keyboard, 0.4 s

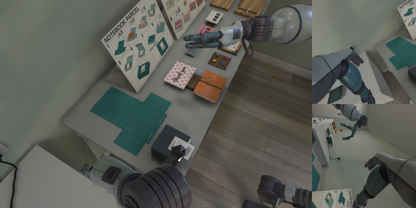R 147 528 618, -92 33 22, -38 -57 -73, 119, tips 21 -14 152, 30 130 154, 6 130 154. L -90 574 129, 0 100 0, 89 0 -45, 119, tips 21 13 152, 30 -130 154, 6 -130 154. Base. Camera 836, 1 84 55, 100 -1 0

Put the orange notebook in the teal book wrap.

R> d16 f60 w26 k21 e14 l17
